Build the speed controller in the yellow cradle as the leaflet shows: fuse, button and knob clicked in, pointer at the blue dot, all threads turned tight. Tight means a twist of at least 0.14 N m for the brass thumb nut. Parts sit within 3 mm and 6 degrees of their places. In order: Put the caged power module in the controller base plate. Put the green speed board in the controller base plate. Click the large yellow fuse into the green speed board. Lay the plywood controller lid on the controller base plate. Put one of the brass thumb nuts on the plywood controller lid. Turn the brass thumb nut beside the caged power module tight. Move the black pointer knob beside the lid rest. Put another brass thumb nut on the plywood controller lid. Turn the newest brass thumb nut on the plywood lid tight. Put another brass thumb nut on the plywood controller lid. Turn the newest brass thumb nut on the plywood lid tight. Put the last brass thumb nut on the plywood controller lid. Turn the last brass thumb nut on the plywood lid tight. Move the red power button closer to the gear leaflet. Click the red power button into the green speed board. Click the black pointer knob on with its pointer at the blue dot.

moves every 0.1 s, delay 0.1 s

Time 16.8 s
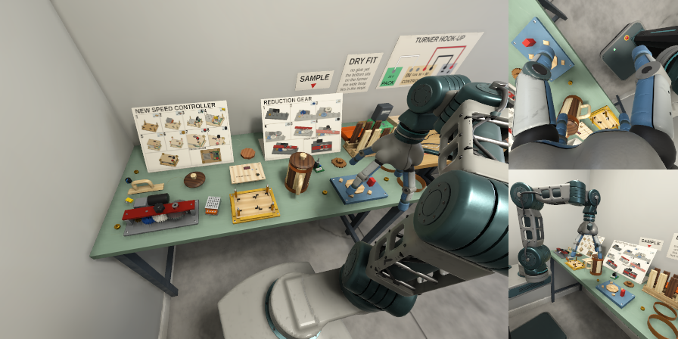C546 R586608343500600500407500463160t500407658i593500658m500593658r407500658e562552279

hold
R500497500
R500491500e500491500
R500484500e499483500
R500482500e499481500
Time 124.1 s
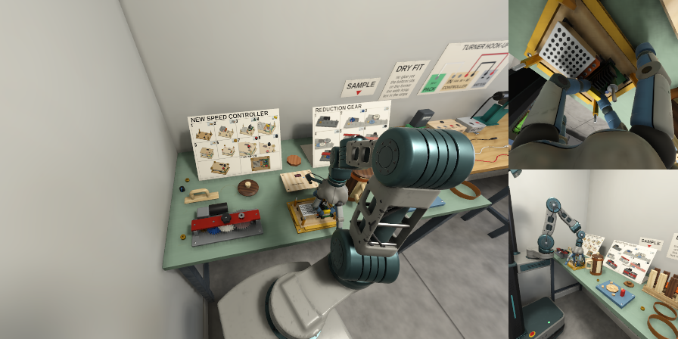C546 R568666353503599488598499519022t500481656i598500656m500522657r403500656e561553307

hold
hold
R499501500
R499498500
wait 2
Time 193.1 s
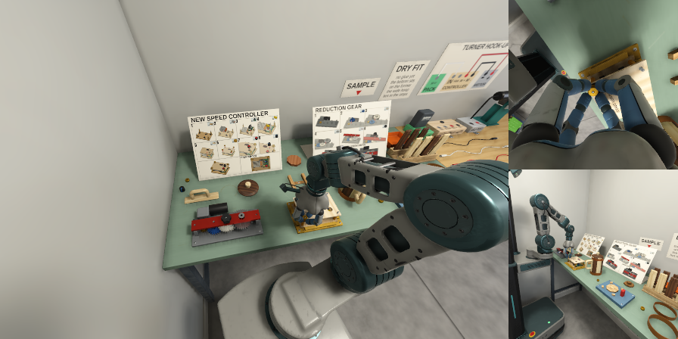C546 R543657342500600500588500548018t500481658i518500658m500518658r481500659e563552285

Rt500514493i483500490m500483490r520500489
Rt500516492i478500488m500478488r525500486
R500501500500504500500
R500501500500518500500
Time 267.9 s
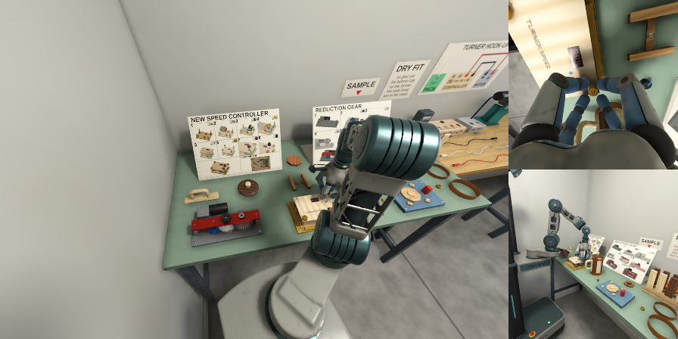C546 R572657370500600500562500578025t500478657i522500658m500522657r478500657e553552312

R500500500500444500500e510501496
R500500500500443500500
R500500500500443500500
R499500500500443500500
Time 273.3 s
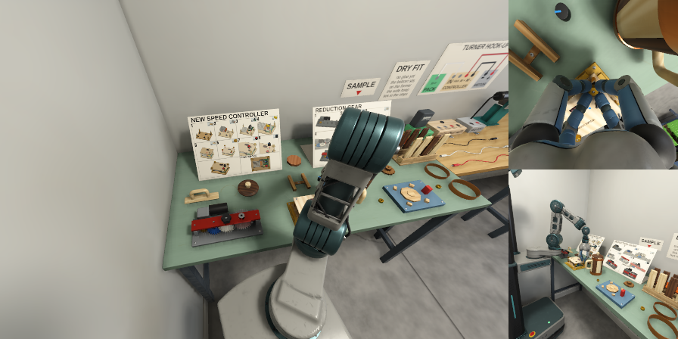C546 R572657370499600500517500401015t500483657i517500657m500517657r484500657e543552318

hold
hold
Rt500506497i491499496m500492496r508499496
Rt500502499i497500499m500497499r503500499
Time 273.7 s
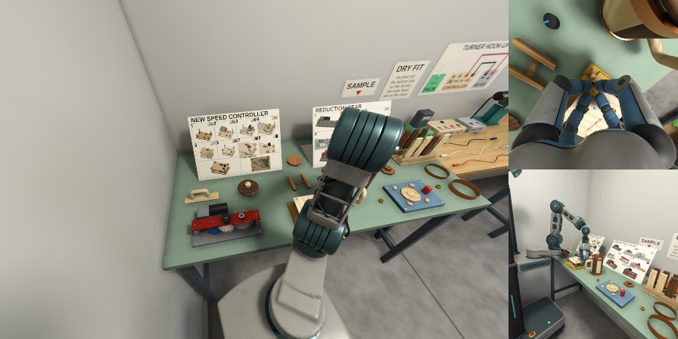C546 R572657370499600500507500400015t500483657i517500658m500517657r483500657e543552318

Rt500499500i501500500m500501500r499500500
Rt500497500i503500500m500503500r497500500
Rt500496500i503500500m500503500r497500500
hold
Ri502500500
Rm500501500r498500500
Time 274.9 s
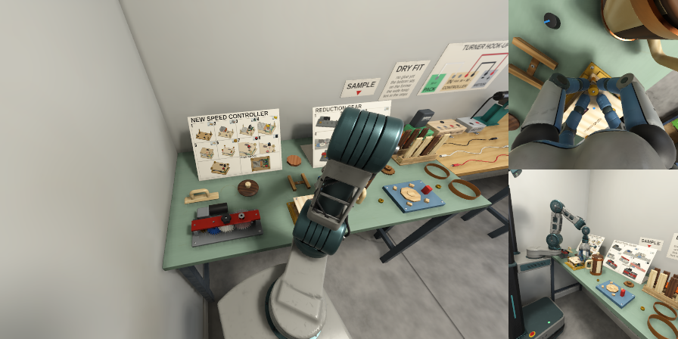C546 R572657370499600500507500400024t500478657i522500658m500522657r478500657e543552318

Rt500505500i494500499m500496500r504500500
hold
Rt500505500i494500500m500496500r504500500
Rt500499500i499500500m500495500r505500500
Rt500501500i499500500m500499500r501500500
Rt500504498i494500497m500495498r505500498
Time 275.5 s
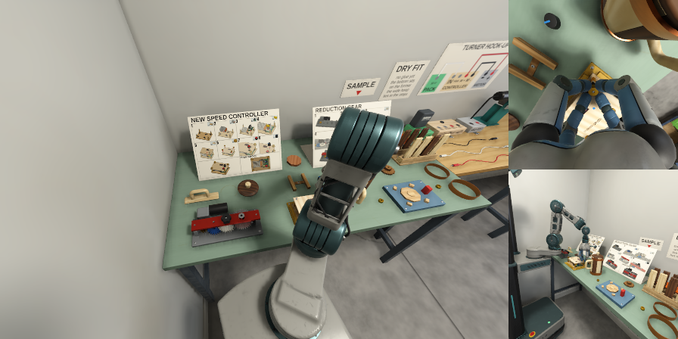C546 R572657370499600500507500400018t500481658i518500658m500518658r482500658e543552318

Rt500508496i489500494m500491495r509500495
Rt500506497i490500495m500492496r508500496
R500500500500510500500
R500500500500527500500
R500500500500530500500
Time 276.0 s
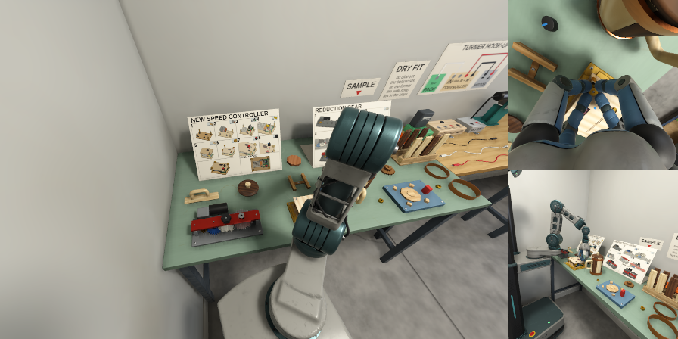C546 R572657370499600501497500400015t500483657i517500657m500517657r483500657e542552318

R500501500499517500500t500505498m500492496r508500496
R500501500499505500500t500506497i490500495m500491495r509500495
Ri489500495m500490495r510500495
Rt500506497m500489494
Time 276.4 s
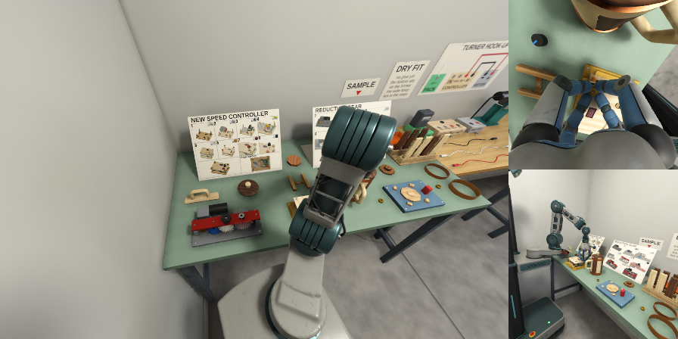C546 R572657370499600500475500403013t500484656i516500657m500517657r484500657e541552319

Rt500503499i494500498m500495498r505500498
Rt500499500i501500500m500501500r499500500
Rt500497500i502500500m500503500r498500500
Rt500496500i504500500m500504500r496500500
hold
Rm500501500r498500500
R500500500500488500500t500499500m500501500r499500500
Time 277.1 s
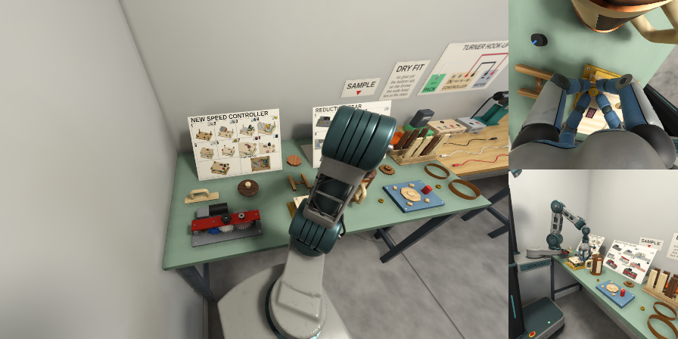C546 R572657370499600500475500403021t500480657i520500657m500521657r480500657e541552319

R500499500501467500500t500499501i501500500
R500499500501452500500t500499501i501500500r499500501
R500500500500447500500t500499501e510500493
R500500500500447500500t500499500i501500500
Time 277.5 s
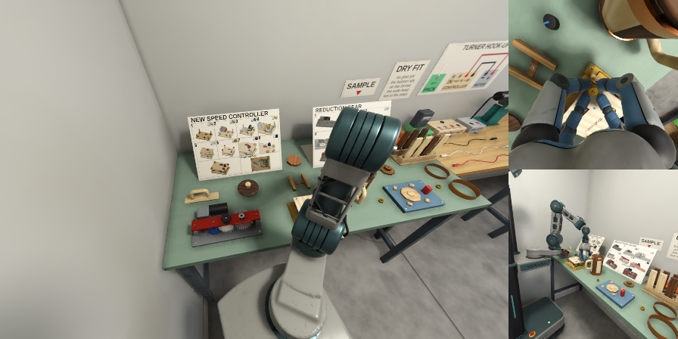C546 R572657370499600500515500401023t500479657i521500657m500521657r479500657e542552318

R500500500500447500500
R500500500500458500500
R500502500500479500500
R500503500m500501501
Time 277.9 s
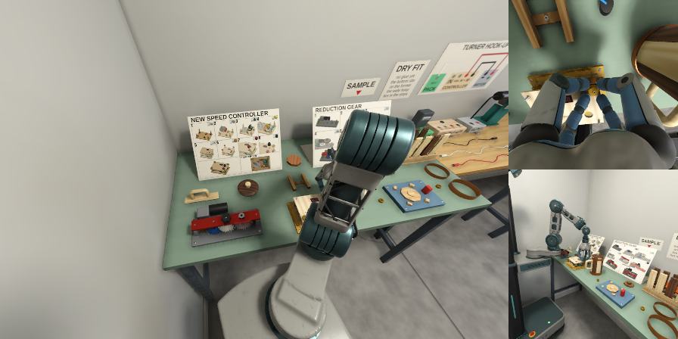C546 R572657370500600500577500436024t500478657i522500657m500521657r478500658e546552316

hold
Rr499500500
hold
Rr498500500
Rt500505500i495500500m500495500r504500500
hold
Rt500505500i495500500
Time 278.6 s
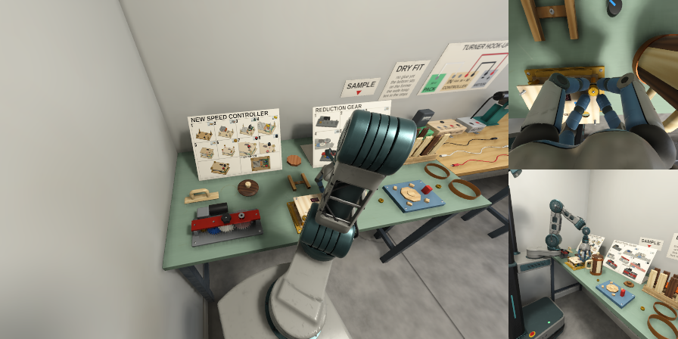C546 R572657370500600500580500440023t500479657i521500657m500521657r479500657e547552316

Rt500500499i495500500m500495500r505500500
Rt500505498i495500498m500495498r504500498
Rt500510495i487500493m500487494r512500494
Rt500515493i479500487m500480488r520500488
Rt500514492i478500486m500479487r521500487
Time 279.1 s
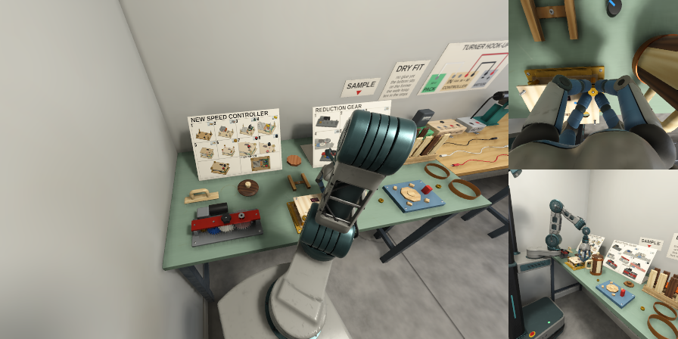C546 R572657370500600500580500440015t500483657i517500657m500517657r483500657e547552316

R500501500500510500500i479500488
R500501500500529500500i479500488m500480488
R499501500500532500500
R499501500500518500500t500512494i482500489m500482490r518500490
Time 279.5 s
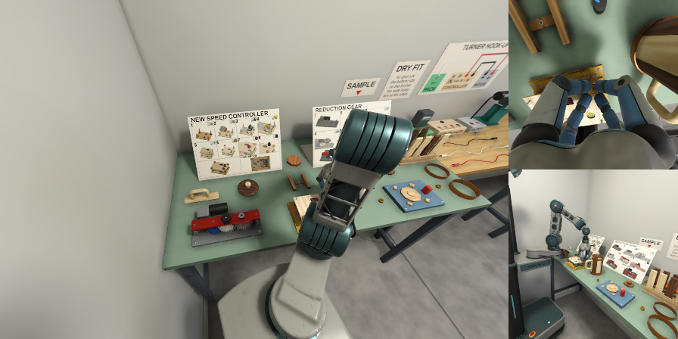C546 R572657370500600500562500422013t500484656i516500657m500516656r484500656e546552317

R500501500t500513494i479500488m500480489r520500489
hold
R500501500500501500500
hold
hold
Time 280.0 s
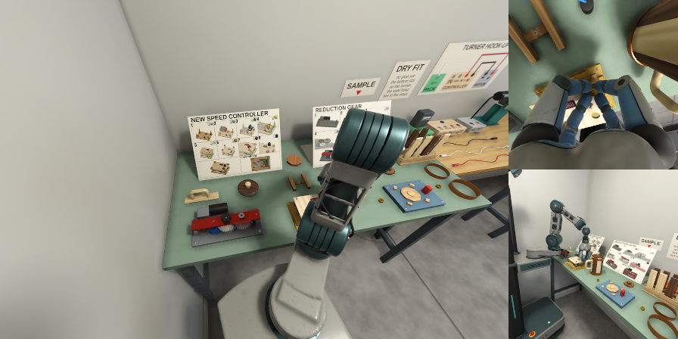C546 R572657370500600500555500417013t500484656i516500657m500516656r484500656e545552317

R500501500501507500500t500517491i475501484m500475485r525501485
R500501500501513500500t500517490i473501483m500474483r526501483
R499501500500510500500t500518490i473501483
Ri473501483r526501483
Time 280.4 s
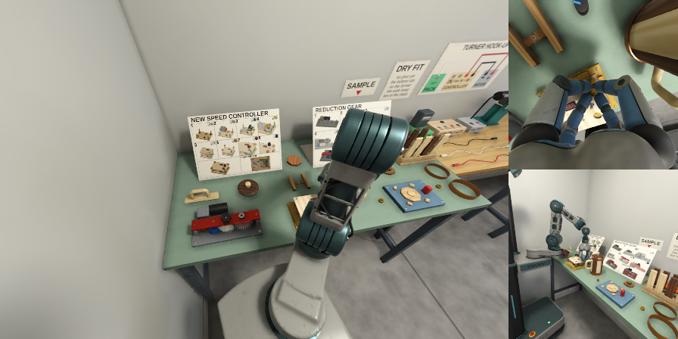C546 R572657370500600501547501412013t500484656i516500657m500516656r484500656e544552317

hold
R500501500500501500500
Rt500513493i479501488m500480488r520501488
Rt500505498i493500497m500493497r507500497
Rt500499500i501500500m500501500r499500500
Rt500497500i503500500m500503500r497500500
Rt500495500i505500500m500505500r495500500
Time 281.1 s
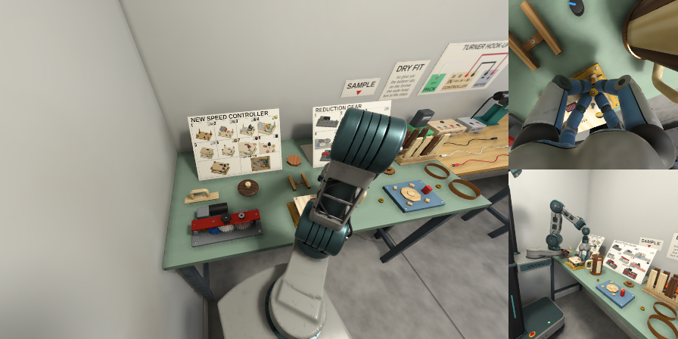C546 R572657370500600500544500410016t500482657i518500657m500517657r482500657e544552317

Rt500493500i508500499m500508500r492500500
Ri506500500m500509501r491500501
Rm500509502r491500502
R500499500t500499501m500507502r493500502
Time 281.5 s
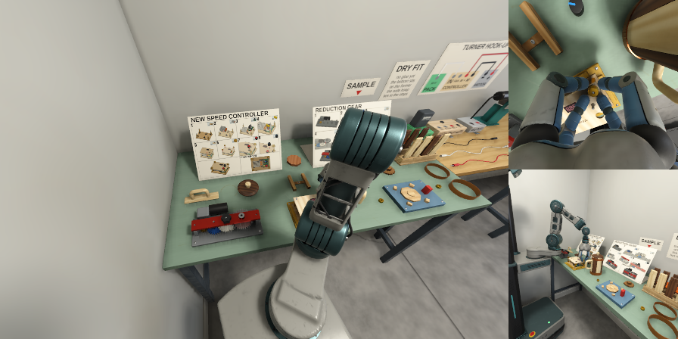C546 R572658370500600500544500410029t500475657i525500657m500523656r476500656e544552317

R500493500m500506502r494500502e502499494
R500486498
R502480487m500499500r501500500
R504476475500497500500m500497500r504500500
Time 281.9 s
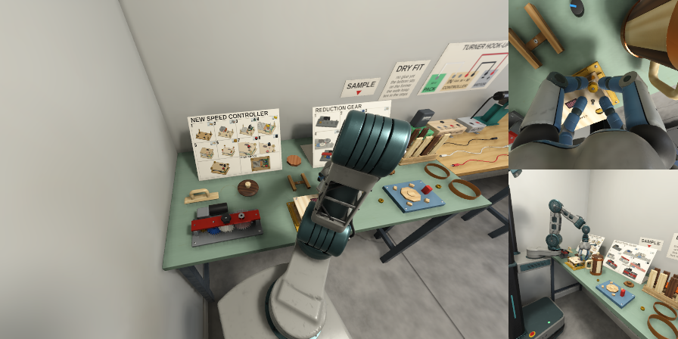C546 R572654369500600500544500410035t500475658i525500657m500529658r470500658e544552315

R512472464500488500500
R520471458500477500500m500498500
R527476461499464500500
R531483468499455500500
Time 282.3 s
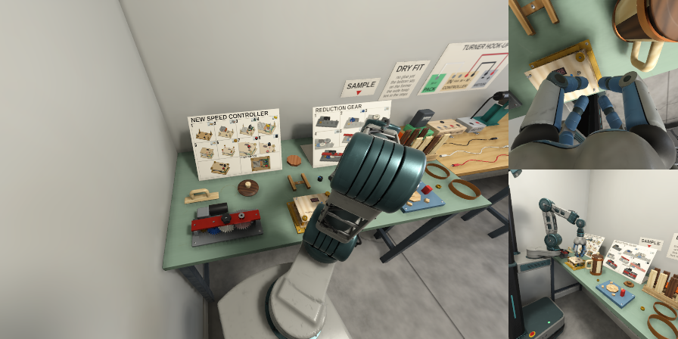C546 R579642354501600501564501423032t500475658i525500657m500526658r474500658e540553299

R532490478499450500500m500499500e522499485
R532494484499449500500e525498490
R531497488499450500500e525497496
R530499491499450500500e525498499
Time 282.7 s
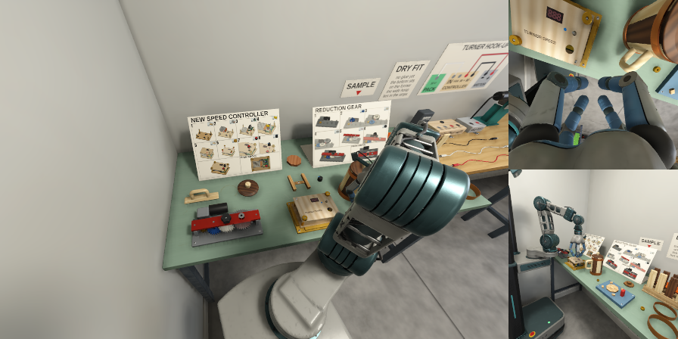C546 R592638345500600501599500485032t500475658i525500657m500525658r474500658e547553291

R530502495499450500500
R530504497500450500500
R530505500500450500500
R530505502501450499500
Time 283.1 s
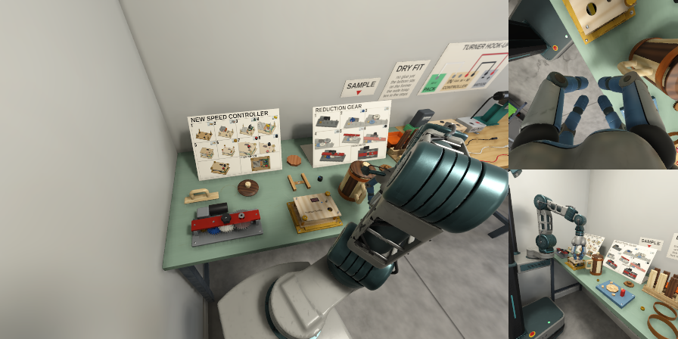C546 R605639343499600500584501555031t500475658i525500657m500525658r474500658e558552292

R530507505501450499500
R530508507500450499500
R530510510500450499500
R531511514500450500500
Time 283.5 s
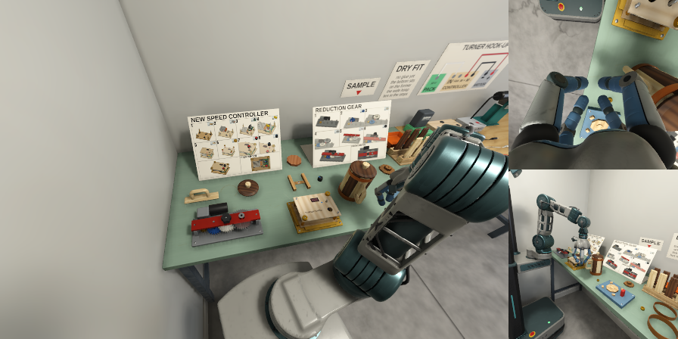C546 R618642345500600500525500597031t500475658i525500657m500525658r474500658e569553296

R532514520500449500500
R532516528501451499500
R529519537501459499500
R524519543501470499500
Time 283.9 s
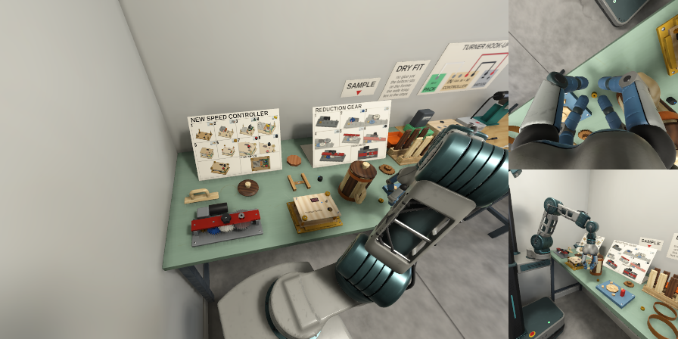C546 R631648355499600500455500589031t500475658i525500657m500525658r474500658e582558305

R515517543500483499500
R507513536
R501512522
R500512509
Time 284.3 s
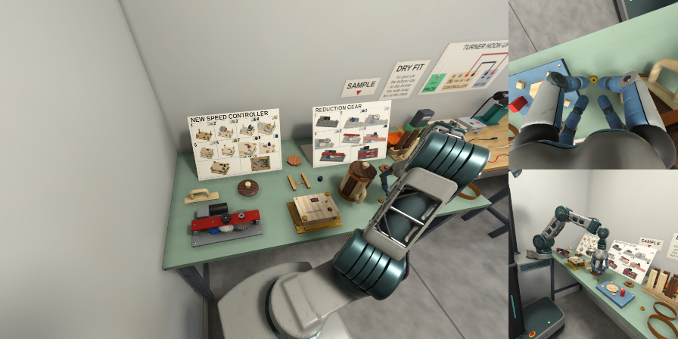C546 R637655371499600499437500577031t500475658i525500657m500525658r474500658e590567320

R500507502
R499502500
hold
hold
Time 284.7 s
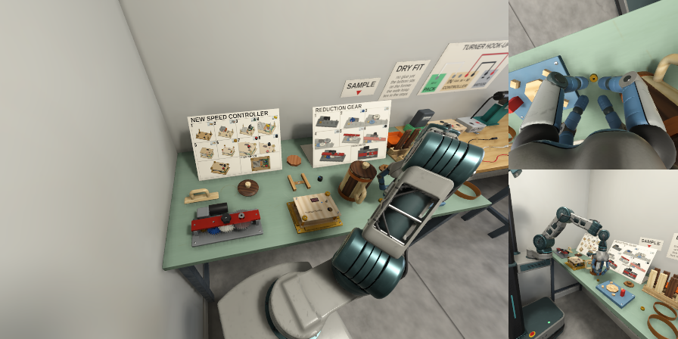C546 R637658372500600500437500578031t500475658i525500657m500525658r474500658e591568322

hold
R499506500
R498512501
R498519501
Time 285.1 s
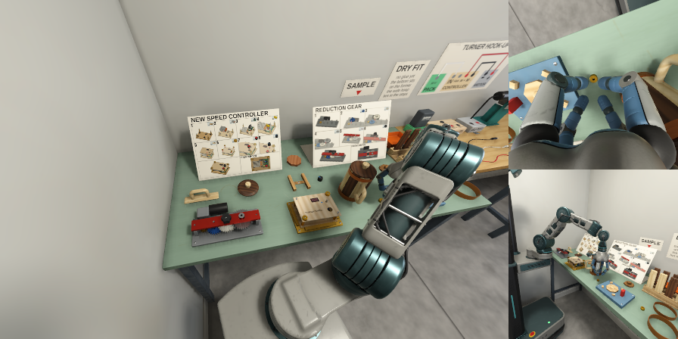C546 R636659372500600500437500578031t500475658i525500657m500525658r474500658e591568322

R499522501e505507501
R499523500
R500521499
R499517500
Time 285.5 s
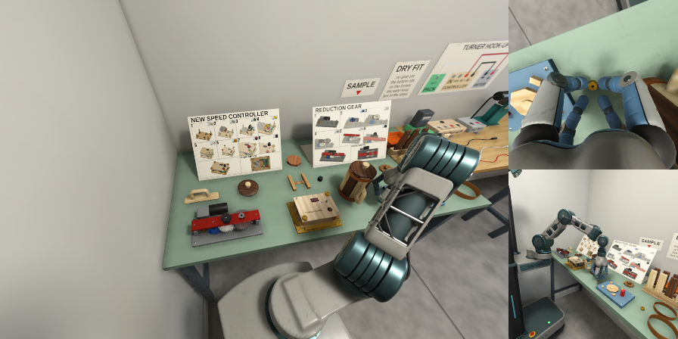C546 R636668372500600500437500578031t500475658i525500657m500525658r474500658e593571324

R500511500
R500505500
hold
hold
Rt500506500i496500501m500495500r506500500
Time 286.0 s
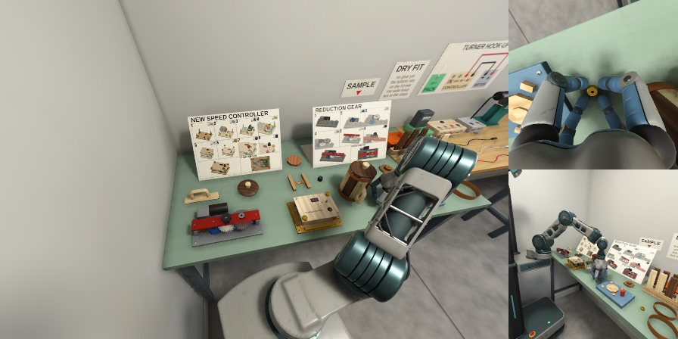C546 R636672372500600500437500578031t500475658i525500657m500525658r475500658e594573325

hold
Rt500506500i496500500m500494500
Rt500506500i494500500m500494500r506500500
Rt500506500i494500500m500494500r506500500
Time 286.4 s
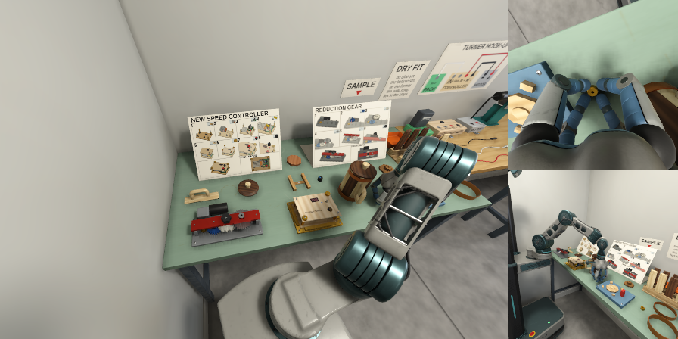C546 R636672372500600500437500578020t500481658i521500658m500520658r480500658e594573325

Rt500504500i495500500m500494500r506500500
Rt500500499i494500499m500499499r500500499
Rt500505498i495500498m500494497r506500497
Rt500508496i491500495m500489494r511500494
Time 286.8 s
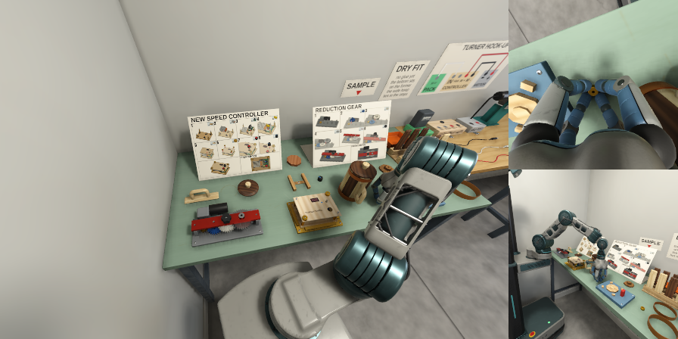C546 R636672372500600500437500578017t500483658i517500658m500518659r482500658e594573325

Rt500511495i488500493m500486493r515500493
Rm500486493
hold
hold
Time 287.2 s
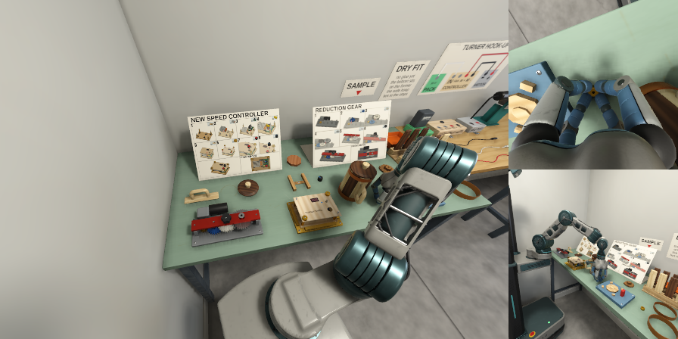C546 R636672372500600500437500578014t500484658i516500657m500517658r483500658e594573325

R500494500
R500487498
R500481491
R499479480
R498477468500497500500
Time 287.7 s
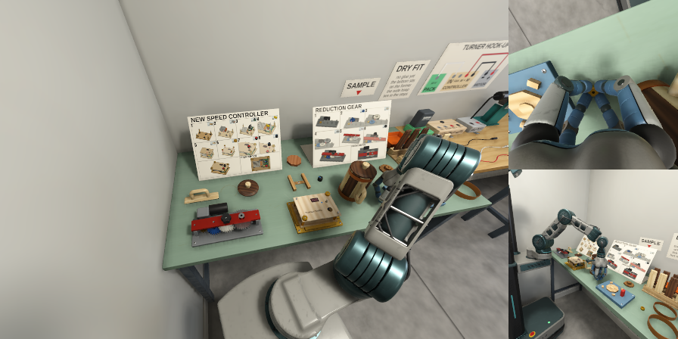C546 R636668371500600500437500578014t500484658i516500657m500517658r483500658e593571322

R495475458500493500500
R490473454500486500500
R485473455500480501500
R482475461499475501500
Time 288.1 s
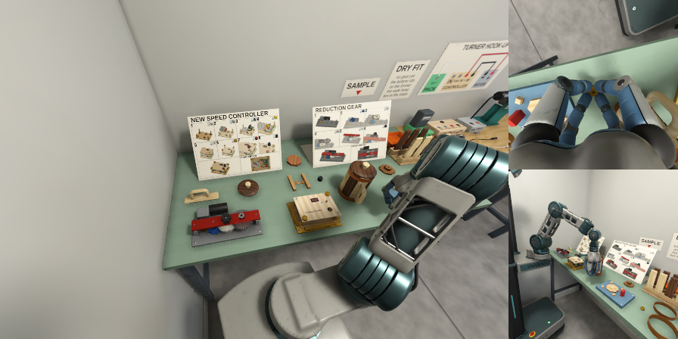C546 R634658355501600500429500571014t500484658i516500657m500517658r483500658e587561308

R481478468499473501500
R480481475499472500500
R479484479499471500500
R478486483500471501500
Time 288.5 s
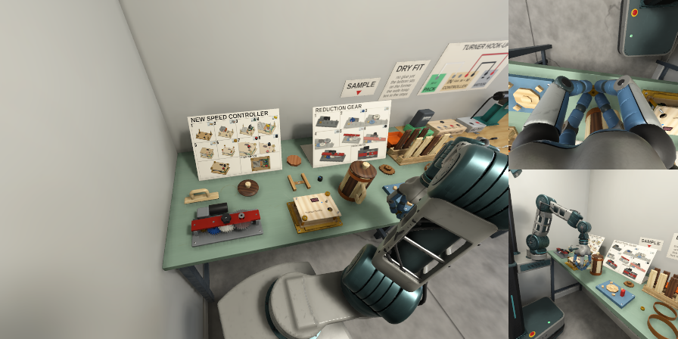C546 R626648341501600500408501540014t500484658i516500657m500517658r483500658e578555293

R478487486500472501500e486496475
R477488488499472501500
R476489491499472500500
R474490494500472500500
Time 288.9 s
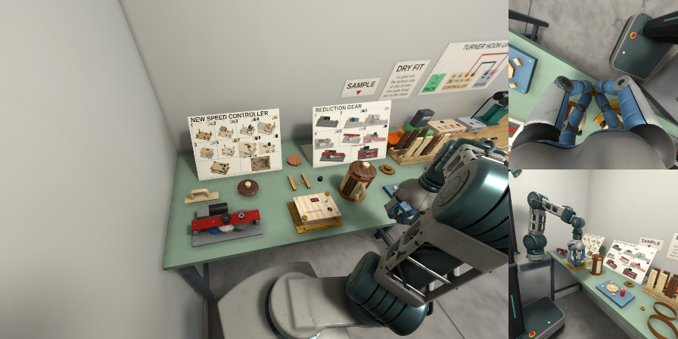C546 R616642334501600500400501498014t500484658i516500657m500517658r483500658e571553283

R473491497500472501500
R471493500499472501500
R467494504499472501500
R461496511500473500500
